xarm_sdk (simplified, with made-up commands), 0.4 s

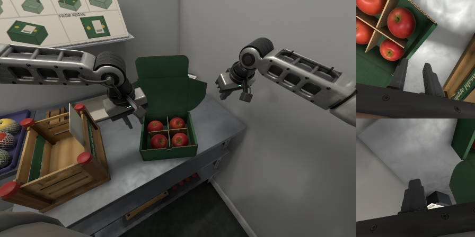R 587 -64 173, 35 17 -92, -46 89 -2, 0. L 395 232 151, 14 3 -99, -67 74 -7, 29. Base. Head 13 46. Camera 119 18 498, 68 15 -72, 22 -98 0
right.set_servo_cartesian([587.1, -64.2, 173.3, -178.9, 22.8, -151.9])
right.set_gripper_position(0)
left.set_servo_cartesian([395.0, 231.8, 151.3, -175.8, 6.8, -137.4])
left.set_gripper_position(223)
base.move(0.0, 0.0, 0.0)
head.move(12.6, 45.9)

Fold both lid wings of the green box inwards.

right.set_servo_cartesian([587.2, -64.4, 173.2, -178.9, 22.8, -151.9])
right.set_gripper_position(27)
left.set_servo_cartesian([404.9, 297.6, 163.2, -175.1, 14.5, -151.7])
left.set_gripper_position(84)
